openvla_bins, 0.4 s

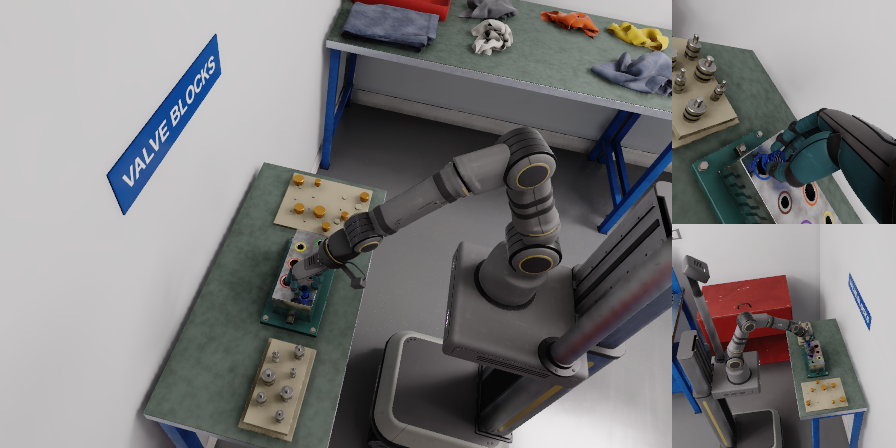R -68 143 1029, -9 62 78, -99 1 -12, 11, tips 13 27 104, 21 50 105, 5 52 105. Base. Camera 1018, 9 -61 -78

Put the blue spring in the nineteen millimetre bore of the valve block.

129 127 129 128 128 128 0 128 128 128 128 128 128 128 128 128 128 128 128
